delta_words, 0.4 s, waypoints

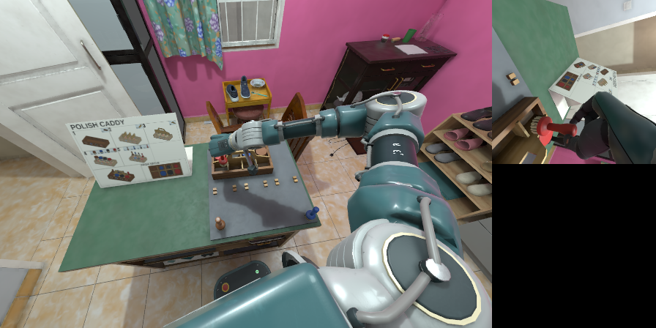R -103 517 421, -14 80 58, -97 1 -24, 7, tips 15 31 124, 16 61 125, 6 45 63, -10 42 56, -22 41 51. Base. Head -22 55. Camera 701, 0 82 57, 100 0 0

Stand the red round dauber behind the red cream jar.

R left 14 down 14 away 3 ccw 2 tipleft 1 close 7t501510497i502490497m500500500r500500500l500500500 B500500500 E501500
